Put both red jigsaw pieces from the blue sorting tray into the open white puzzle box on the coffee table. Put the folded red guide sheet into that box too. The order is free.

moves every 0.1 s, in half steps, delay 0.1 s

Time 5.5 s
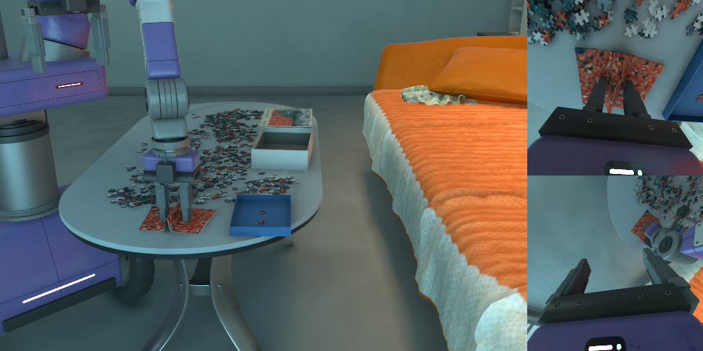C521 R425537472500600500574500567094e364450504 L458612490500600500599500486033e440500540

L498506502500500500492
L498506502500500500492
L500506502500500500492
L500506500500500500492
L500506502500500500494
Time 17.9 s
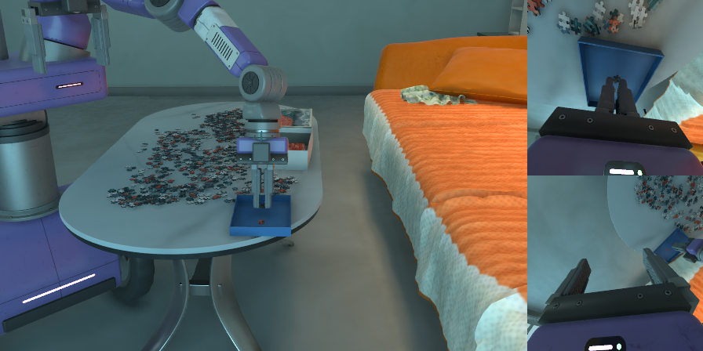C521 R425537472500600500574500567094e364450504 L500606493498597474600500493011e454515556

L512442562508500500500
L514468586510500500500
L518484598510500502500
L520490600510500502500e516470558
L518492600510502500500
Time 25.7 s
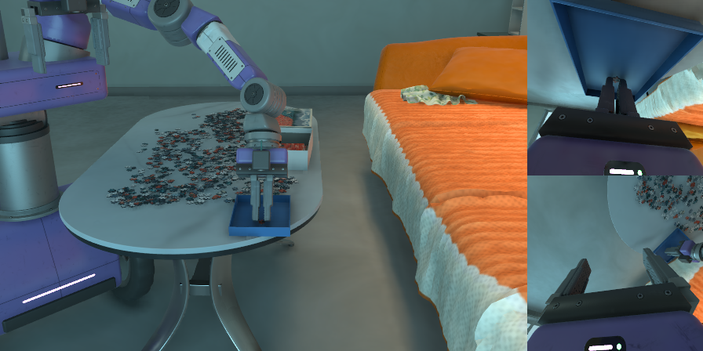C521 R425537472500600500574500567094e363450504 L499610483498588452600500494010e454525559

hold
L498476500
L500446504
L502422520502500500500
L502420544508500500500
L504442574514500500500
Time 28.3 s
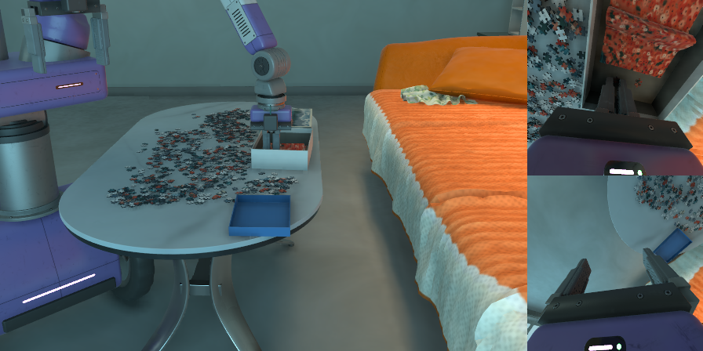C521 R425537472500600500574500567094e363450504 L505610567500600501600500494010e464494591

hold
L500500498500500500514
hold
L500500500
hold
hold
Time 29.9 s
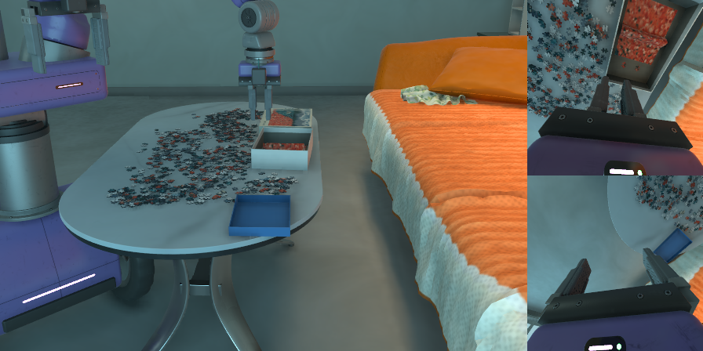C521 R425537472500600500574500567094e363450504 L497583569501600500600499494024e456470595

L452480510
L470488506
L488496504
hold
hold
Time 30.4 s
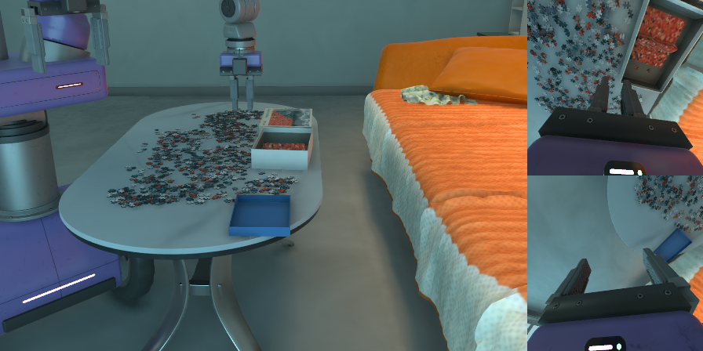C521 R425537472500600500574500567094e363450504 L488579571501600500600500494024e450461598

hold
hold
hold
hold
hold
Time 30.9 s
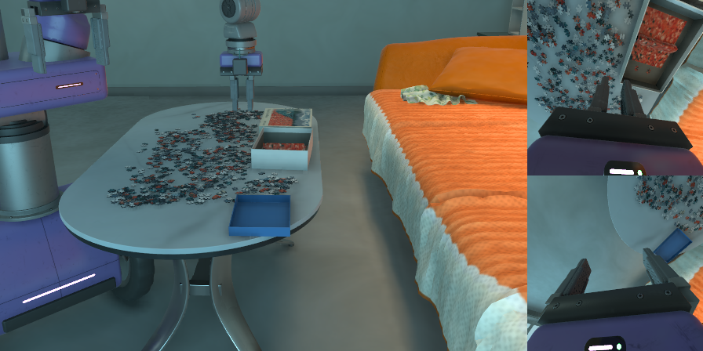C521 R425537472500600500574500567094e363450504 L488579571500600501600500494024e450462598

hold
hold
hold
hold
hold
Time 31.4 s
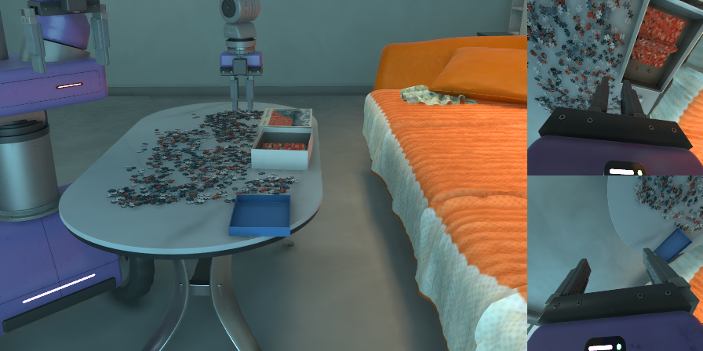C521 R425537472500600500574500567094e363450504 L488579571500600501600500494024e450462598

done
